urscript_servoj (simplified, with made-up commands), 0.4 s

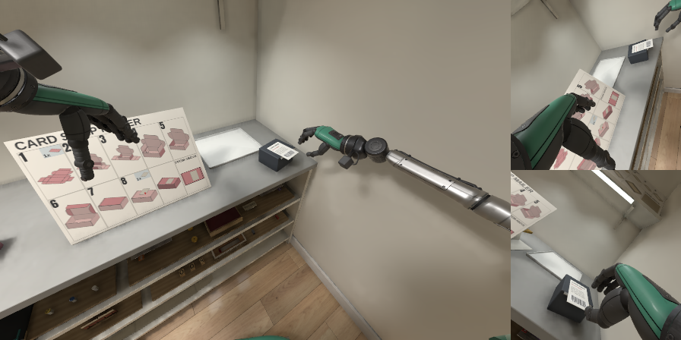R joints 55 63 -53 90 113 -17 -43, 651 -248 147, 51 34 -79, 66 44 62, 36, tips 15 21 124, 21 72 126, 4 72 125, -12 73 122, -27 75 109. L joints 71 67 -32 127 77 -95 38, 442 232 297, -1 1 -100, -98 20 1, 96, tips 15 12 123, 21 -106 124, 4 -106 125, -13 -107 122, -28 -104 102. Torso joints 232. Base. Head -6 33. Camera 149 -9 491, 75 -8 -66, -10 -99 1
right: servoj([0.9645, 1.0923, -0.9250, 1.5776, 1.9734, -0.3009, -0.7508])
right: rq_move(159)
right: set_thumb([0.015, 0.021, 0.124])
right: set_index([0.021, 0.072, 0.126])
right: set_middle([0.004, 0.072, 0.125])
right: set_ring([-0.012, 0.073, 0.122])
right: set_little([-0.027, 0.075, 0.109])
left: servoj([1.2395, 1.1746, -0.5612, 2.2197, 1.3352, -1.6541, 0.6652])
left: rq_move(0)
left: set_thumb([0.015, 0.012, 0.123])
left: set_index([0.021, -0.106, 0.124])
left: set_middle([0.004, -0.106, 0.125])
left: set_ring([-0.013, -0.107, 0.122])
left: set_little([-0.028, -0.104, 0.102])
set_torso([0.232])
set_base([0.000, 0.000, 0.0000])
set_head([-0.1017, 0.5789])

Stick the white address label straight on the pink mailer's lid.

right: servoj([0.8974, 1.0409, -0.8237, 1.5264, 2.0700, -0.3379, -0.9144])
right: rq_move(160)
left: set_index([0.020, -0.105, 0.124])
left: set_middle([0.004, -0.105, 0.125])
set_base([0.000, 0.000, -0.0003])
set_head([-0.0993, 0.5791])
